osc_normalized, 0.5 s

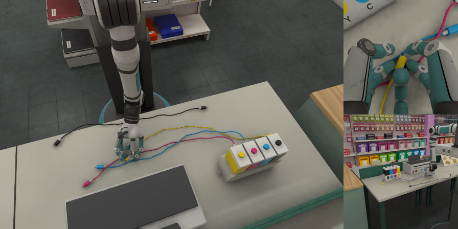R 563 -37 19, 70 -24 -67, -71 -25 -66, 29, tips 0 -29 147, 27 -9 146, 11 13 146, 13 -17 93, -17 -5 147. Camera 920 45 897, -51 13 -85, 19 98 4

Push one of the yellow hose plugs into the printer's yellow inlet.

[-0.071, 0.062, -0.024, -0.133, 0.063, -0.074, 0.63, 0.000, 0.000, 0.000, 0.000, 0.000, 0.000, 0.000, 0.000, 0.000, 0.000, 0.000, 0.000, 0.000, 0.000, 0.000]
